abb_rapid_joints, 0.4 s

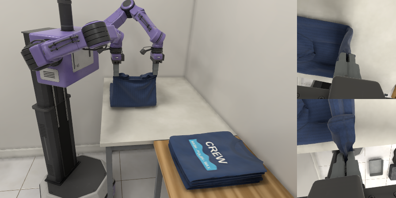R joints 113 -1 85 110 -42 -93 104, 267 110 229, 0 0 -100, 51 -86 0, 7. L joints 146 39 31 111 -33 -76 94, 468 229 229, 0 0 -100, 51 -86 0, 4. Torso joints 770. Base. Camera 761 -953 638, -24 87 -44, 96 29 6
T_ROB_R: MoveAbsJ [113.4,-0.8,85.2,109.6,-41.7,-92.9,104.1], vmax, fine, tool0;
T_ROB_R: g_MoveTo 7.0;
T_ROB_L: MoveAbsJ [146.1,39.4,31.1,111.4,-33.1,-76.3,94.0], vmax, fine, tool0;
T_ROB_L: g_MoveTo 3.9;
Set_torso [769.8];
Set_base [0.0,0.0,0.0];

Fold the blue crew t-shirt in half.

T_ROB_R: MoveAbsJ [113.5,2.2,84.6,111.8,-41.4,-93.2,106.4], vmax, fine, tool0;
T_ROB_R: g_MoveTo 6.3;
T_ROB_L: MoveAbsJ [142.0,35.4,35.2,107.9,-31.8,-76.4,92.7], vmax, fine, tool0;
T_ROB_L: g_MoveTo 0.0;
Set_base [0.0,0.0,3.2];
